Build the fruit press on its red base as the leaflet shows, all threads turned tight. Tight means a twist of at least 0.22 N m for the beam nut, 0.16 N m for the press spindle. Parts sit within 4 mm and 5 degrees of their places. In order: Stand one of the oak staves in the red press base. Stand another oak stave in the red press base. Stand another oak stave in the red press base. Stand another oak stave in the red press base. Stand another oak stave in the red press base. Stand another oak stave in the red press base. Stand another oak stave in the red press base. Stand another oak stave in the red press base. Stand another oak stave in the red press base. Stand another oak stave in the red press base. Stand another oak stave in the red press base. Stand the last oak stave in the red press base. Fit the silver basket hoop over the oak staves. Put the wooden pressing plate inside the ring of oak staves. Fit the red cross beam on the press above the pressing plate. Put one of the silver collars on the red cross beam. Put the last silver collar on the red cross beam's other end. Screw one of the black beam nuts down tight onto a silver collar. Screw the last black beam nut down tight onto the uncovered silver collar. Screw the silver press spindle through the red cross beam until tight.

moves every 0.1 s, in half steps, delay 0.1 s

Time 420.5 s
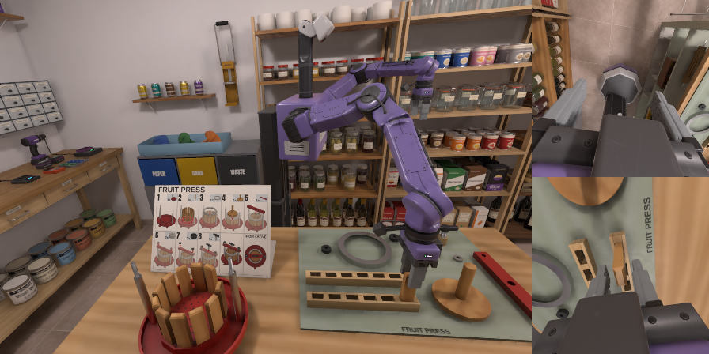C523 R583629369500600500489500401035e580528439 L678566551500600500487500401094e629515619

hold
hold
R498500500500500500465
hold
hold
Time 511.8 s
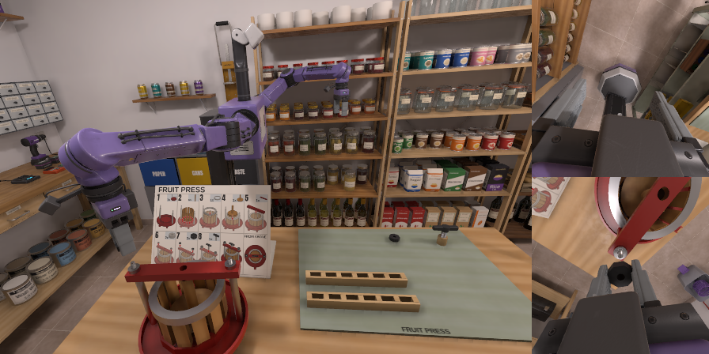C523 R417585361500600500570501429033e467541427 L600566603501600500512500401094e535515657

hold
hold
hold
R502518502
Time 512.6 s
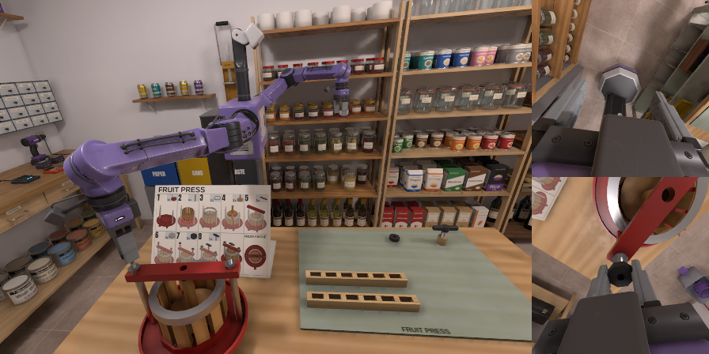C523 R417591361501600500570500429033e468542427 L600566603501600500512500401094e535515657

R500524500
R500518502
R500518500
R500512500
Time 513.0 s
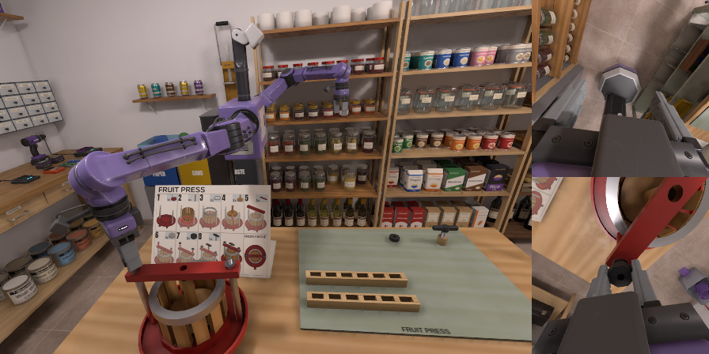C523 R417596361501600500570500429033e469543427 L600566603501600500512499401094e535515657

hold
hold
R500504500500548500500
R500504500500594500500
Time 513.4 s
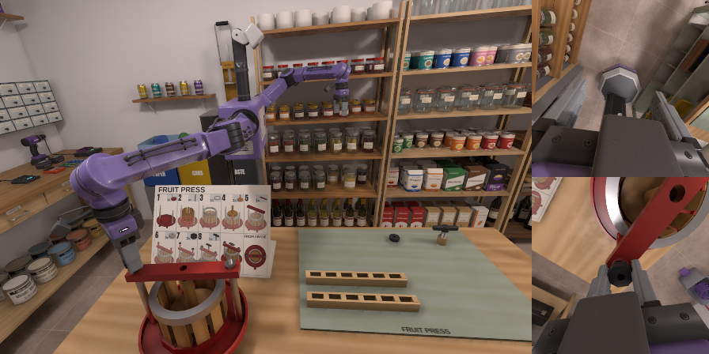C523 R417597361500600500569500428033e469543427 L600566603501600500512499401094e535515657

R500504500500624500500
R500504500500628500500
R498504500500630500500
R498504500500630500500
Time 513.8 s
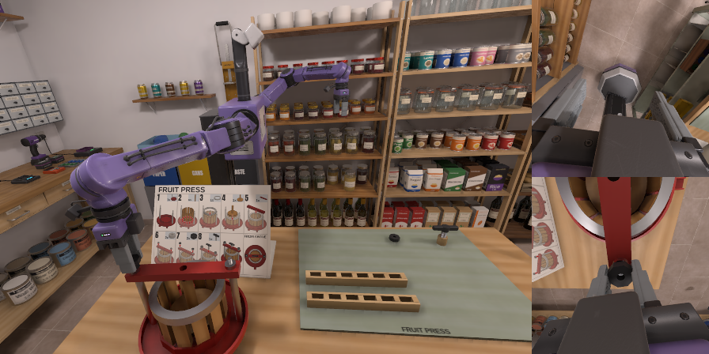C523 R417597361500600500500500400033e469542427 L600566603501600500512499401094e535515657

R498504500500630500500
R500504500500630500500
R498504500500630500500e504504500
R498504500500632500500
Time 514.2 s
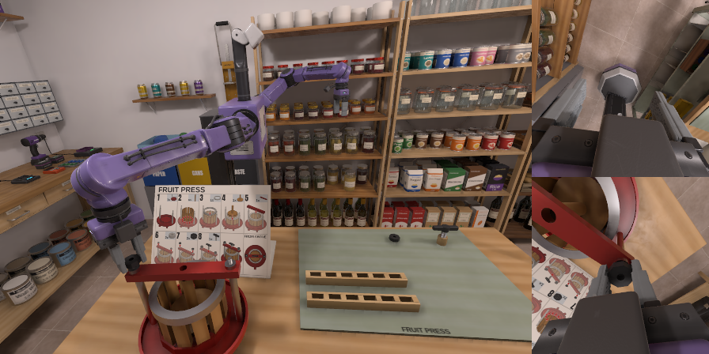C523 R417597361500600500426500433033e470541427 L600566603501600500512499401094e535515657

R498504500500632500500
R498504500500632500500
R498504500500630500500
R498504500500630500500
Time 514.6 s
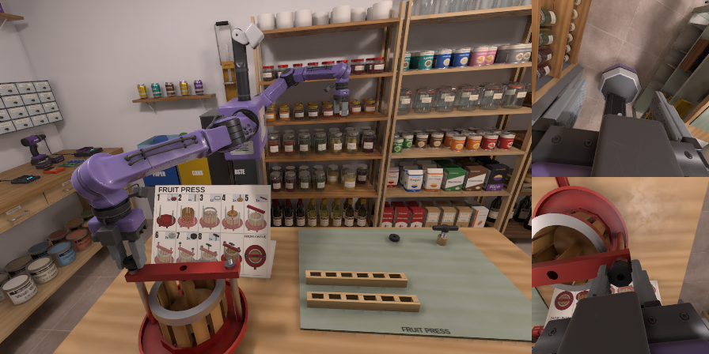C523 R417597361500600499401500511033e470541427 L600566603501600500512499401094e535515657

R498504500500630500500
R498504500500630500500
R498504500500630500500
R498504500500630500500
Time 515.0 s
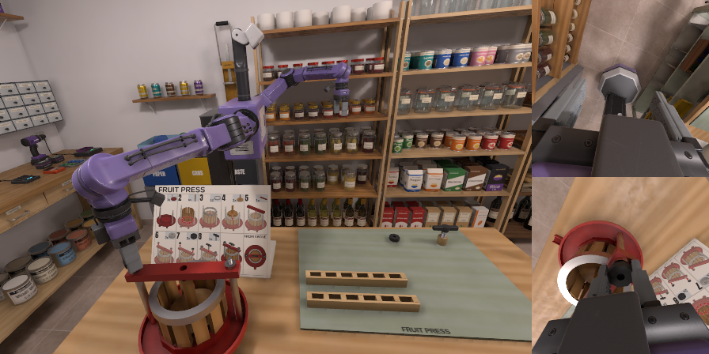C523 R417597361500600500441500581033e470540427 L600566603501600500512499401094e535515657

R498504500500630500500
R498504500500632500500e498506498
R498504500500632500500
R498504500500630500500
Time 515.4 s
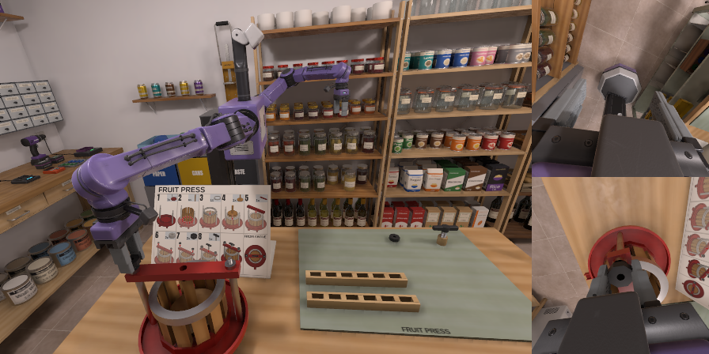C523 R417597361500600500521500598033e469539427 L600566603501600500512499401094e535515657

R498504500500630500500
R498504500500624500500
R498504500500594500500
R498504500500558500500
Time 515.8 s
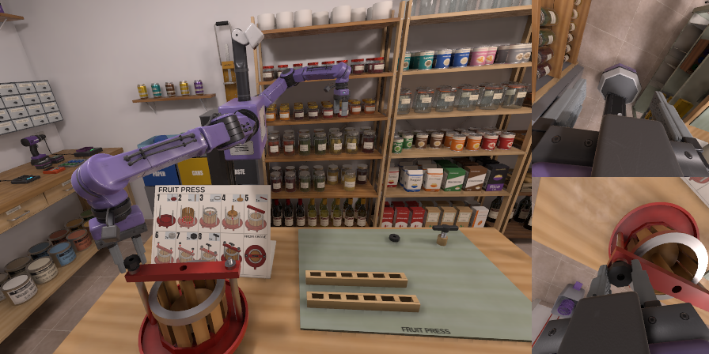C523 R417597361500600500585500553033e469539427 L600566603501600500512499401094e535515657

R498504500500528500500
hold
hold
hold
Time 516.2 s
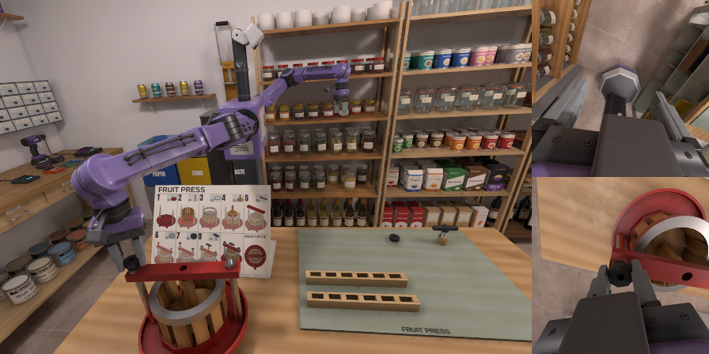C523 R417597361500600500593500537033e469539427 L600566603501600500512499401094e535515657

R498504500500500500515
hold
hold
hold
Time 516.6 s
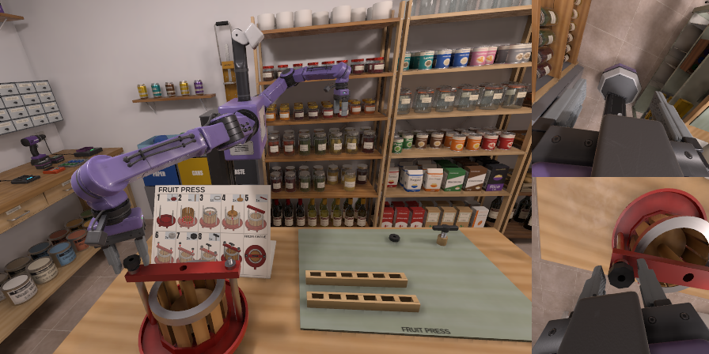C523 R417598361500600500593500537048e469539427 L600566603501600500512500401094e535515657

R502498500500476500500
R502498500500430500500
R500498500500392500500
R498498500500376500500
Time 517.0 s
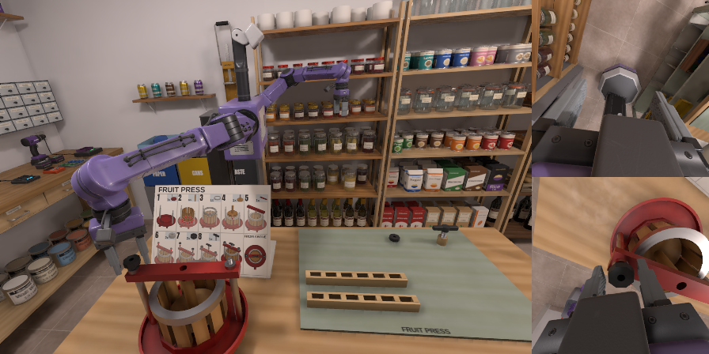C523 R417597361500600500580500560048e469539427 L600566603501600500512500401094e535515657

R498496500500372500500e502506498
R500496500500372500500
R500498502502370500500
R500498502502372500500
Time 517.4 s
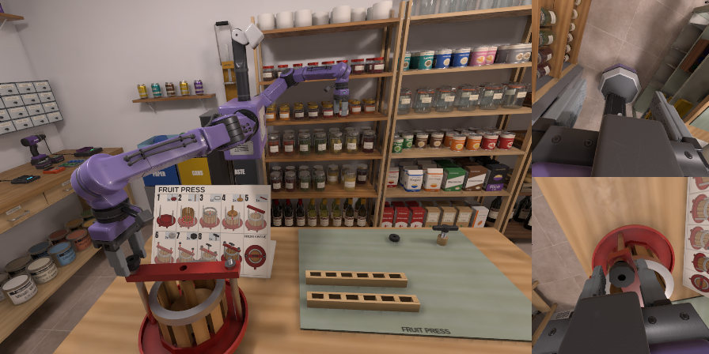C523 R417597361499600500510500599048e469539427 L600565603501600500512500401094e535515657

R500498502500372500500
R500498500500372500500
R500500500500370500500e502506498
R500500500502370500500
